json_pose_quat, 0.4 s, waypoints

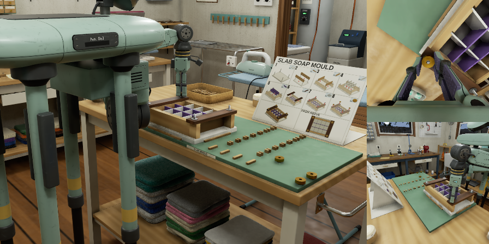R 690 194 964, 0 0 -100, -85 -53 0, 27. Base. Camera -531 -917 1354, 71 64 -31, 67 -74 1
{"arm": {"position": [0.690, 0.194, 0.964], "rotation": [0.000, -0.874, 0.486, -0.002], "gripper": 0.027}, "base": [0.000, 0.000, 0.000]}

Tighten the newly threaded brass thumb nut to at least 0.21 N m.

{"arm": {"position": [0.689, 0.193, 0.965], "rotation": [0.003, -0.548, 0.836, 0.000], "gripper": 0.000}}
